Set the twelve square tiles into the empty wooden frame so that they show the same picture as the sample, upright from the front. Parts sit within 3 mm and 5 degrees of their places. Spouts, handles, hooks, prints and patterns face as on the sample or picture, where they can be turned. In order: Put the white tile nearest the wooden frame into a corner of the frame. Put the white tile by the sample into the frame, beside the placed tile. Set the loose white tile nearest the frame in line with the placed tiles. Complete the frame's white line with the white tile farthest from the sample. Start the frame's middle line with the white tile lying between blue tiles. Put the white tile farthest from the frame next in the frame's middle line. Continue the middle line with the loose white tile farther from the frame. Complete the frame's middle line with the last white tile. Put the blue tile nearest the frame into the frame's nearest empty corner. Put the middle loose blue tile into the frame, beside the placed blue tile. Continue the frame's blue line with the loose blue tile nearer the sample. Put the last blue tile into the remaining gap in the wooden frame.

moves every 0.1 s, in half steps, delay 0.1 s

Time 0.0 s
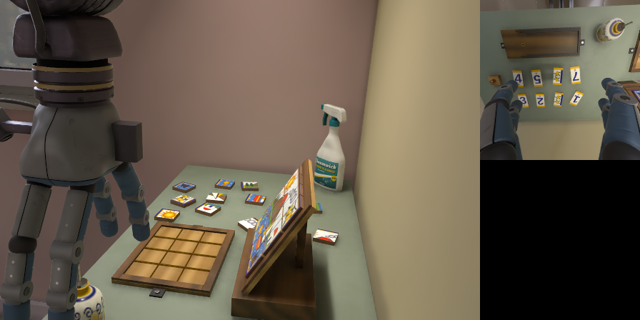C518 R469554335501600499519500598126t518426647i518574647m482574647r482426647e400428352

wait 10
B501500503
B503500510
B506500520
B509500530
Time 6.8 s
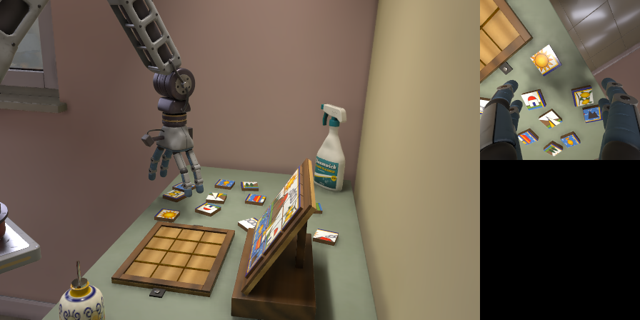C518 R463599506501600501428500569126t518426647i518574647m482574647r482426647e420462466

R498500496500496500500t500504500i500496500m500496500r500504500
R498502493500492500500t500507500i500493500m500493500r500507500
R497504492500490500500t500509500i500490500m500490500r500510500
R498504490500490500500t500510500i500490500m500490500r500510500
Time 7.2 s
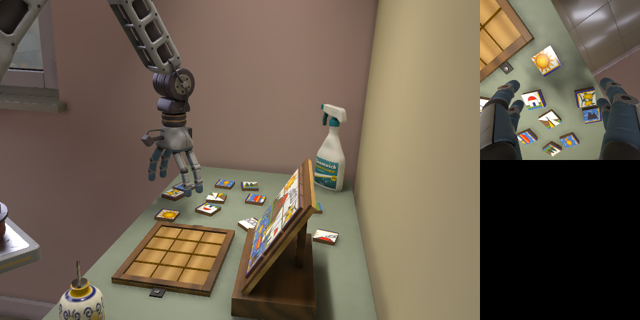C518 R463599505501600501426500567123t518430647i518570647m482570647r482430647e420462465

R498504490500490500500t500509500i500489500m500489500r500511500
R498506490500490500500t500507500i500489500m500489500r500511500
R497506489500488500500t500505500i500489500m500489500r500511500
R498506490500488500500t500505500i500489500m500489500r500511500
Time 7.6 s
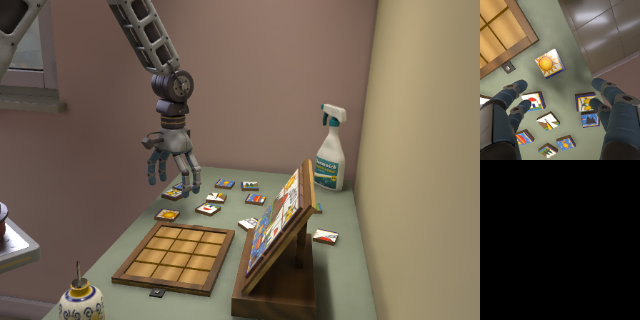C518 R463600503501600501421500561098t518442647i518556647m482556647r482444647e420461465

R498506490500490500500t500506499i500489497m500489497r500511497
R497506492500490500500t500508500i500489493m500489493r500511493
R497506492500490500500t500508500i500489489m500489489r500511489
R498506490500488500500t500509496i500495493m500495493r500505493
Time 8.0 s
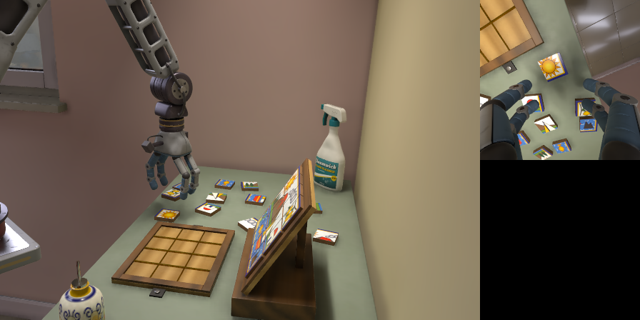C518 R462601501501600501417500555076t518450647i518542644m482542644r482458644e421461464

R498508490500488500500t500509493i500496493m500496493r500504493
R498508490500490500500t500509490i500497495m500497495r500503495
R498508493500490500500t500505493
R498506493500490500500t500503495i500499498m500499498r500501498
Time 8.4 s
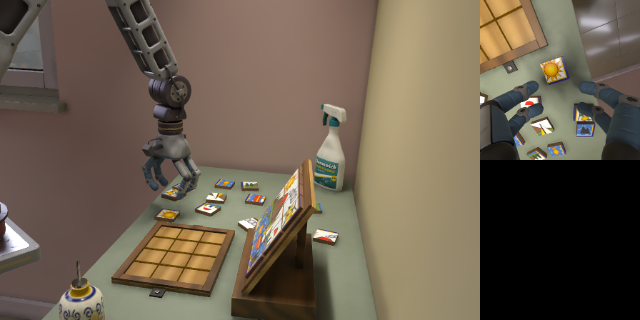C518 R462602499501600501413500548056t518462640i518534634m482534634r482466634e421462464

R497506492500488500500t500503496
R498506490500488500500t500503499i500498499m500498499r500502499
R498506490499488501500t500504501i500493498m500493498r500507498
R498506490499490501500t500500499i500501500m500501500r500499500
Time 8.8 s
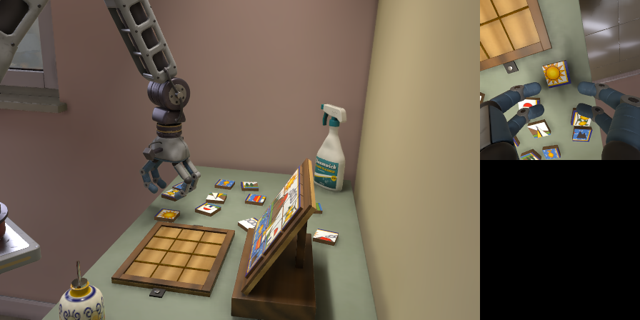C518 R461604497501600501409500541050t518466634i518533632m482533632r482467632e422462463

R497506492500490500500t500500497
R497506492500490500500i500504501m500504501r500496501
R498506490500488500500
R498510490500488500500
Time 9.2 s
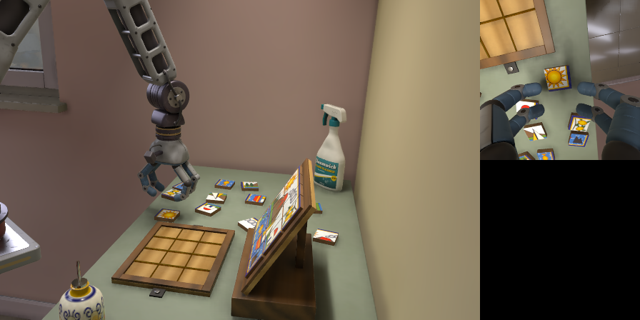C518 R461605496500600500406500534049t518467632i518533632m482533632r482467632e422462463

R498512490500490500500
R498516490500490500500
R498516490500490500500
R497518492500492500500
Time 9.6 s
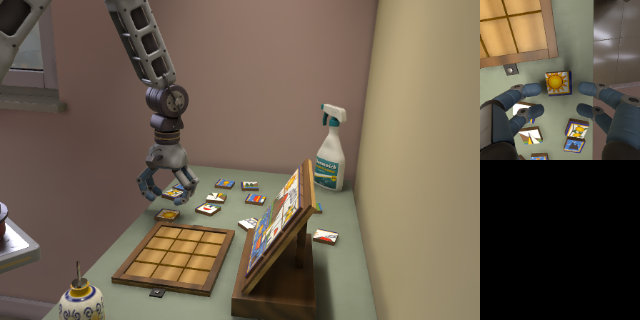C518 R460607493500600500404500527050t518467632i518533632m482533632r482467632e424463463

R498516493500494500500
R498512496
hold
hold
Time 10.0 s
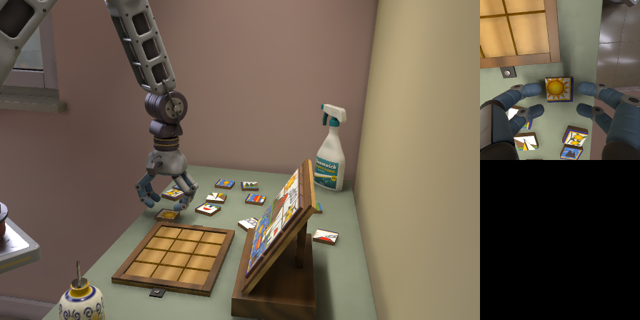C518 R460610492500600500403500523050t518467632i518533632m482533632r482467632e426464464

hold
R501512501
R501524501500498497500
R500530500
R499524499t500501499i500499499m500499499r500501499
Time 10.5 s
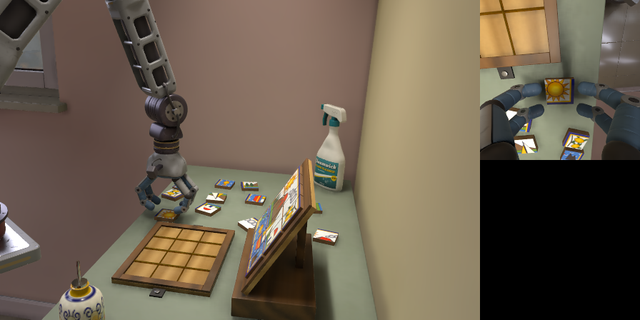C518 R460613492501600500403501522050t518467632i518533632m482533632r482467632e427466465

R500518500t500502499i500497499m500497499r500503499
R501510501t500501499i500499499m500499499r500501499
Rt500504499i500496499m500496499r500504499
hold
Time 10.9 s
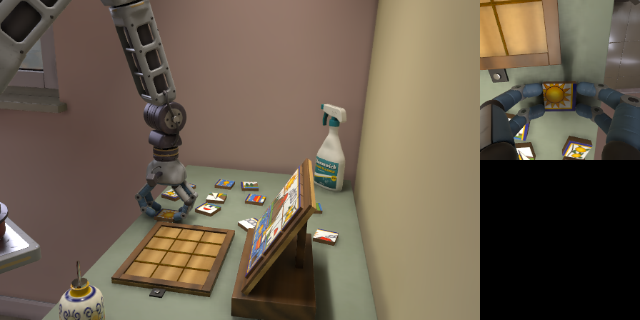C518 R460616492501600500402501522046t518469631i518531631m482531631r482469631e429468467

Rt500503500i500495500m500495500r500505500
Rt500503500i500498499m500498499r500502499
Rt500506499i500494498m500494498r500506498
Rt500506498
R500494500r500505498
R501484499i500493498m500494498
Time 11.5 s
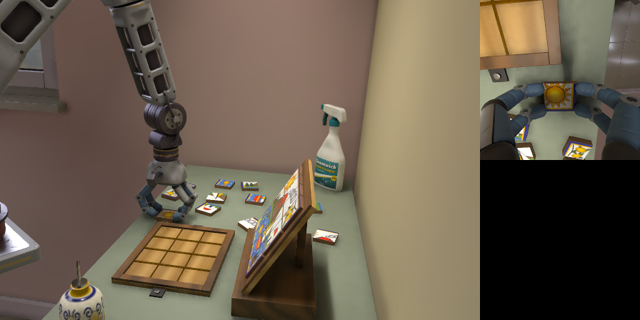C518 R460616492502600500402501522042t518471631i518530631m482529631r482472631e429468467

R504470496500506500500t500506497i500492497m500493497r500506498
R510462490500514500500
R519462482500528500500t500507497i500490496m500491496r500508497
R527468474500540500500
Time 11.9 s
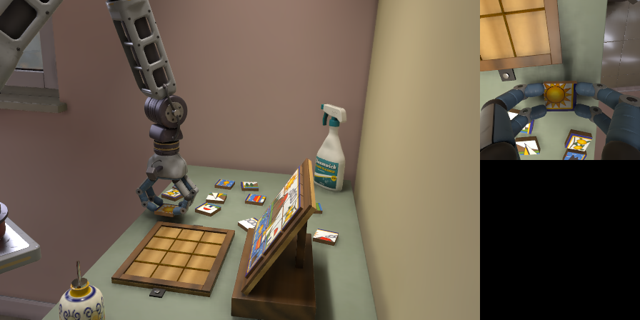C518 R461611491501600500403501526042t518471631i518530631m482529631r482472630e426465464

R540476463501556501500t500509497i500489496m500489496r500510497
R548482455500570500500
R554492449500576500500
R554496449500578500500
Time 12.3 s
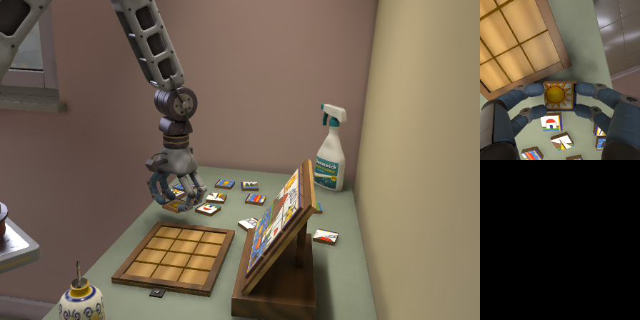C518 R469606484501600500419501559042t518471631i518529631m482529631r482472631e427462458

R555500447500578500500
R554500449500578500500
R554502449500578500500
R552506450500576500500
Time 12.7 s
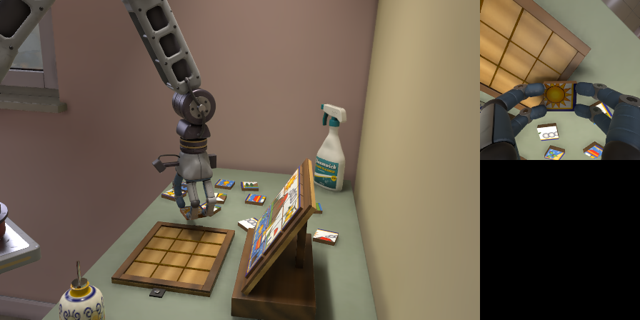C518 R480606474501600501462500593042t518471631i518529631m482529631r482472631e433464451

R545508458499564499500
R534512466499550499500
R523514478500534500500
R517514485500522500500
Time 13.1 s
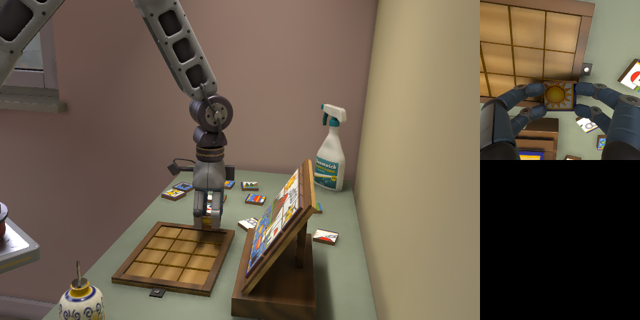C518 R489607465501600500507500600042t518471631i518529631m482529631r482472631e438466447

hold
R501502499499504499500
hold
R500500500500500500500
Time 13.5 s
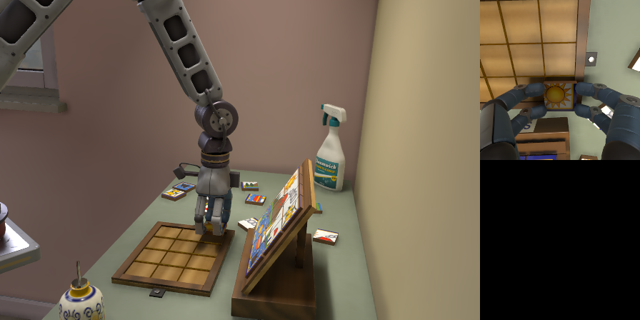C518 R491609463501600500517500598042t518471631i518529631m482529631r482472631e441468446

Rt500509495r500510496
hold
hold
R497508500
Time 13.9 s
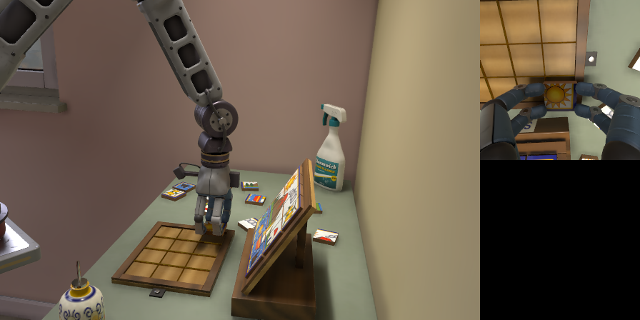C518 R491609463501600500517500598042t518471631i518530631m482529631r482472631e441468446

R497516500501498501500
R497520500
R500518500
R500514500
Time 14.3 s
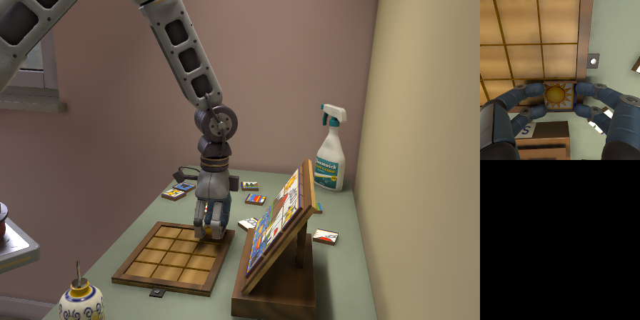C518 R490612463501600501517499599042t518471631i518530631m482529631r482472631e442469446

R500510500t500507497i500491497m500491497r500507498
R500506500t500502499i500497499m500497499r500503499
Rt500499500i500501500m500501500r500499500
hold
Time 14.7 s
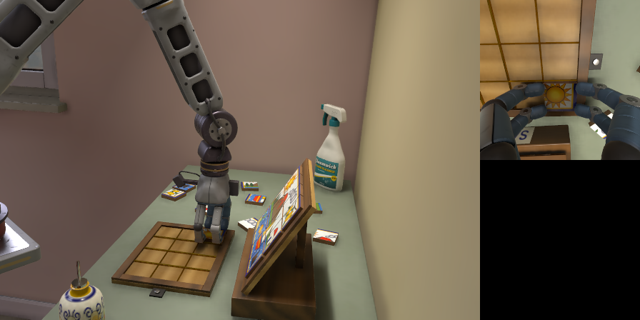C518 R491614463501600501517499599042t518471631i518530631m482529631r482472631e444471447

R500498500t500498500i500501500m500502500r500498500
R500492500t500497500i500502500m500502500r500497500
R501482501t500499500i500501500m500501500r500498500
R507476507500506500500t500498501i500502501m500502501r500497501
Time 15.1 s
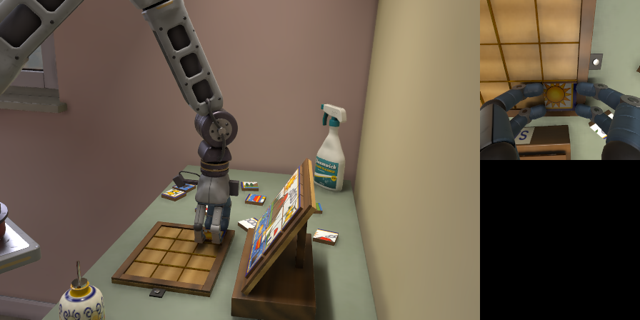C518 R491613463501600501517499599046t518469631i518531631m482531631r482470631e443470447

R517474514500516500500
R533474529500532500500r500498501
R551476542500548500500i500501501
R575484554499566501500
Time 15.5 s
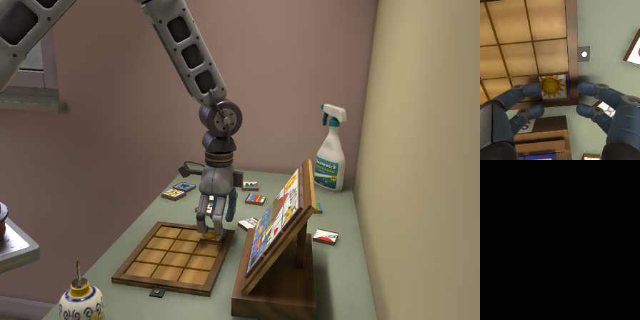C518 R494608466501600501527499596049t518468632i518532632m482532632r482467632e442469447

R595490556500582500500
R611496552500590500500
R617498539500592500500
R622502522500592500500
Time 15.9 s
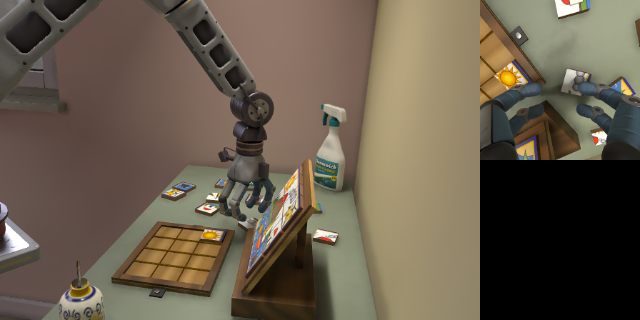C518 R511606476500600500572500569050t518467632i518533632m482533632r482467632e448477452

R623502503501592499500
R623504486500592497500
R618508474499590499500
R599512467500578500500
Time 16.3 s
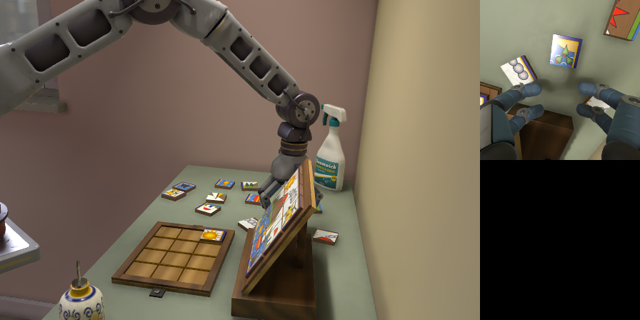C518 R536606478500600500599500512050t518467632i518533632m482533632r482467632e461492452

R578514466501562499500
R550514476500542497500
R531516485500526497500
R514510494
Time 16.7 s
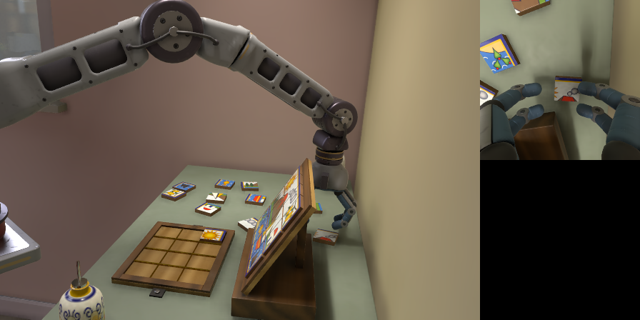C518 R553609472500600500594500467050t518467632i518533632m482533632r482467632e470507449

R506504497
R500500500500500500500
hold
hold
R504512498499500499500
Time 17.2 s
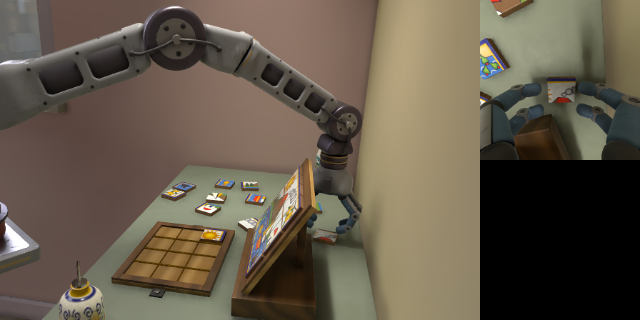C518 R554610471500600500593500462050t518467632i518533632m482533632r482467632e471509449

R506524497499502499500
R504532498
R501526499t500501499i500498498m500499499r500501499
R500520500t500502499i500496499m500497499r500503499
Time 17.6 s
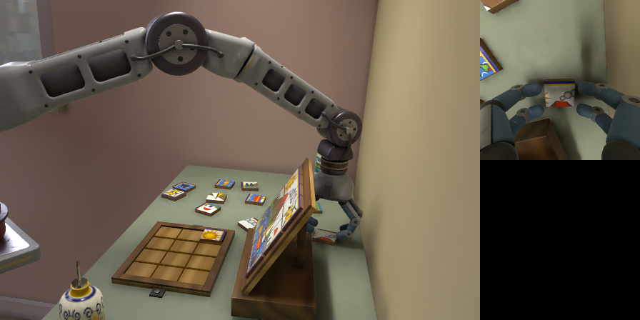C518 R555614471501600500592499461050t518467632i518533632m482533632r482467632e472511449

R500510500t500501499i500499499m500499499r500501499
Rt500501500i500498499m500498499r500502499
Rt500499500i500501500m500501500r500499500
Rt500498501i500496500m500497500r500504500
Ri500495500m500495500r500505500
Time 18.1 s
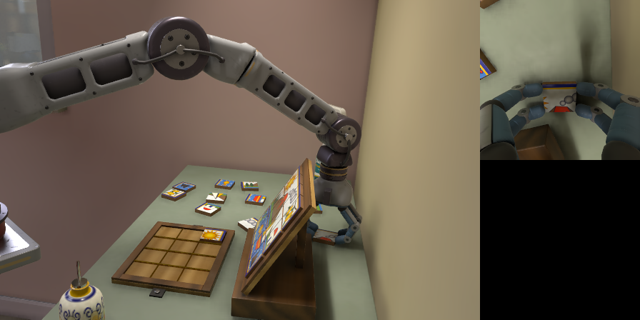C518 R555616471501600500592499461046t518469631i518531631m482531630r482469630e472513449

Rr500502500
Rt500502500i500498499m500498499r500502499
Rt500505499i500495498m500495498r500506498
hold
R500496500t500503499
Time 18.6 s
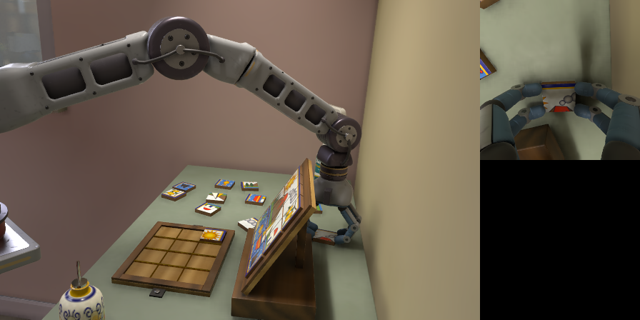C518 R555616471501600500592499461044t518468631i518528631m482528630r482470631e472513449

R500490500
R496478504500502500500
R486466512500508500500t500503499i500494498m500494498r500506498
R471460525500516500500t500504499r500507498
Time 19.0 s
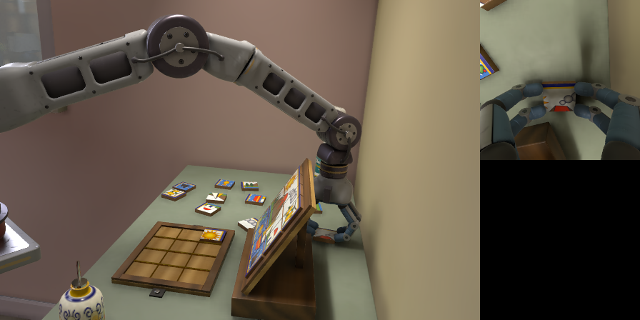C518 R555614471501600500592499461043t518469631i518528630m482528630r482470630e472511449

R450464541500526500500i500493497m500493497r500508497
R434470553500534500500t500505498i500492497m500492497r500509497
R421480558499538501500i500491497m500491497r500510497
R414488554499540501500t500506497i500490496m500490496r500511496
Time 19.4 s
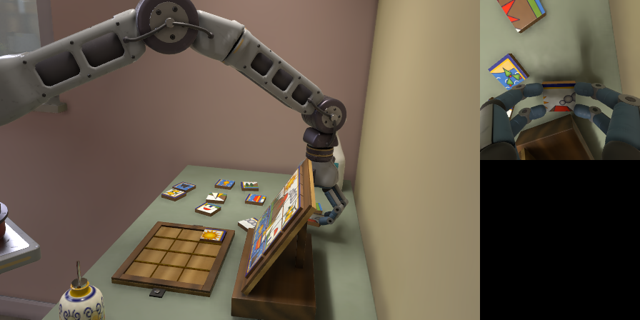C518 R546607478501600500584499446043t518469631i518528630m482528630r482470630e466501453

R410496550500540500500t500506498
R408498537500542500500
R405500526501542501500
R403498507501542501500
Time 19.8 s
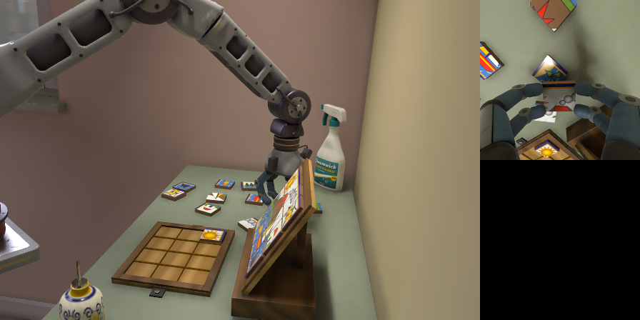C518 R528606488501600500566499425042t518469631i518528630m482528630r482470630e456489458

R402498487500540500500
R406500466499540501500
R416500446499542501500
R428500430501542501500
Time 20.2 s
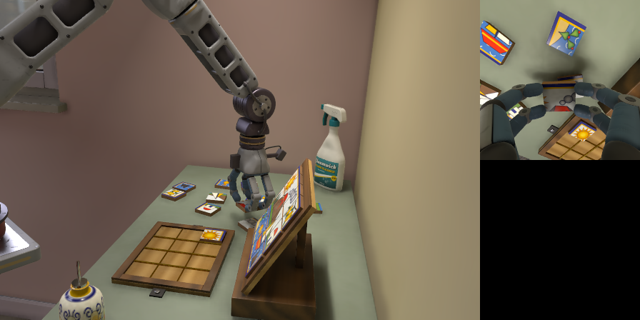C518 R509606487501600500542499409042t518469631i518528630m482528630r482470630e447477458

R440498421500540500500
R449500414500540500500
R456504409499540501500
R463508408499540501500
